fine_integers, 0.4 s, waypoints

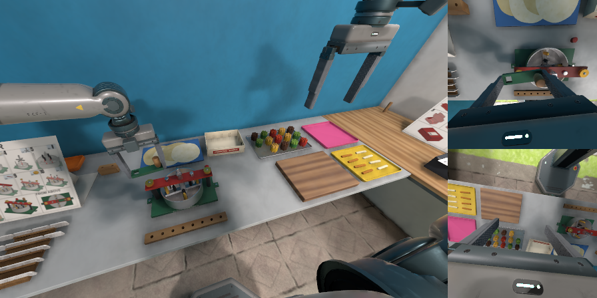R 442 -427 418, 0 0 -100, 0 100 0, 128. L 552 142 185, 0 0 -100, 13 -99 0, 104. Base. Camera 135 -24 597, 72 -21 -67, -28 -96 0
44205,-42740,41811,-1,-31393,-2,12800,55164,14206,18457,-31298,-2097,1,10418,0,0,0

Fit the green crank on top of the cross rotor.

44178,-42830,41800,-2,-31397,-30,12800,54867,824,20794,-31369,-2091,-29,9419,1,1,-2
